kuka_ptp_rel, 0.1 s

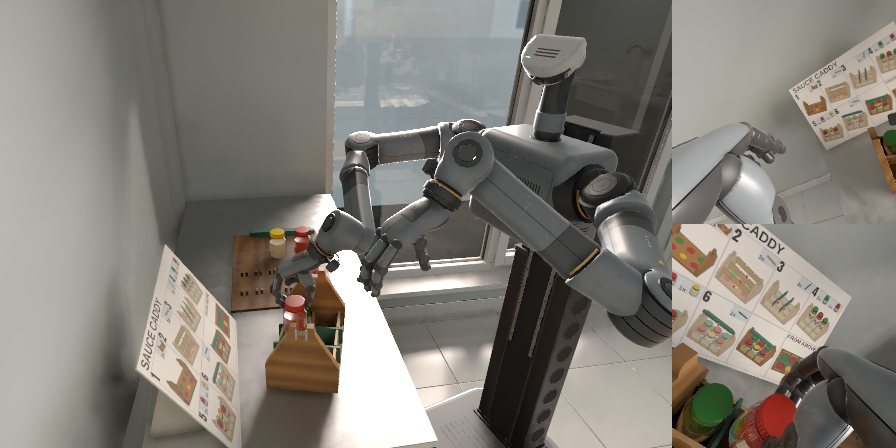R joints 75 44 -86 96 45 -82 109, 651 -104 164, 1 0 -100, 84 -54 1, 40, tips 16 14 124, 26 72 125, 6 70 125, -14 43 57. L joints 52 60 -26 123 58 -99 55, 569 188 398, 0 0 -100, -100 0 0, 96, tips 17 13 122, 29 -106 123, 6 -107 125, -18 -107 121. Torso joints 706. Camera 947 725 811, -39 -80 -45, -90 43 2

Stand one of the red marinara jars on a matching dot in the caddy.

R: PTP_REL {A1 -0.40, A2 0.11, A3 0.05, A4 0.02, A5 -0.26, A6 0.55, A7 0.26}
R: GRIP(25.3)
